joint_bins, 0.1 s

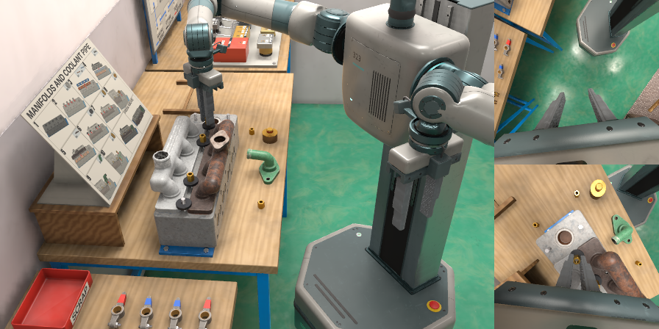R joints 99 66 -93 129 -84 92 -128, 455 -329 157, 0 0 -100, -20 98 0, 16. L joints 140 79 -110 134 -63 105 -34, 354 403 289, 0 0 -100, -100 2 0, 58. Torso joints 617. Base. Camera 955 901 970, -36 -71 -60, -88 48 -4

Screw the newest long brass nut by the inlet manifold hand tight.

128 128 128 128 128 127 172 0 128 128 128 128 128 128 128 115 128 128 128 128
